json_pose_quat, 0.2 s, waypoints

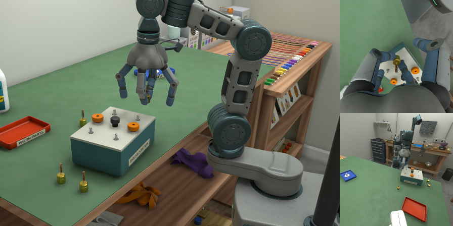R 456 75 1197, 0 0 -100, 1 100 0, 13, tips 0 -15 156, 66 0 158, 0 17 157, -66 0 157. Base. Camera 151 1064 1653, 21 -87 -44, -97 -25 5
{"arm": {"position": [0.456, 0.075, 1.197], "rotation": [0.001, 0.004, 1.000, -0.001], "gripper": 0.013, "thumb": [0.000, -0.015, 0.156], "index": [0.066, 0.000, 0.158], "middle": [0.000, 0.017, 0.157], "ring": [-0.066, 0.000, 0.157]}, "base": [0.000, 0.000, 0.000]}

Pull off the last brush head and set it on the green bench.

{"arm": {"position": [0.444, 0.037, 1.185], "rotation": [0.000, 0.005, 1.000, -0.002], "gripper": 0.000, "thumb": [0.000, 0.001, 0.148], "index": [0.066, 0.000, 0.157], "middle": [0.000, -0.007, 0.143]}}
